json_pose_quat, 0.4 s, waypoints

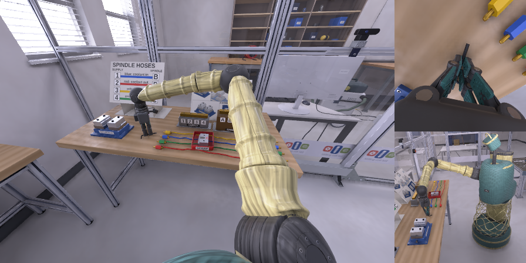R 820 -283 19, 0 0 -100, -92 40 0, 7. Base. Head -42 34. Camera 117 -60 480, 62 -55 -56, -67 -74 0
{"arm": {"position": [0.820, -0.283, 0.019], "rotation": [0.002, 0.548, -0.837, -0.001], "gripper": 0.007}, "base": [0.000, 0.000, 0.000], "head": [-0.733, 0.593]}

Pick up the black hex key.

{"arm": {"position": [0.895, -0.225, 0.119], "rotation": [0.001, 0.443, -0.897, -0.001], "gripper": 0.000}}
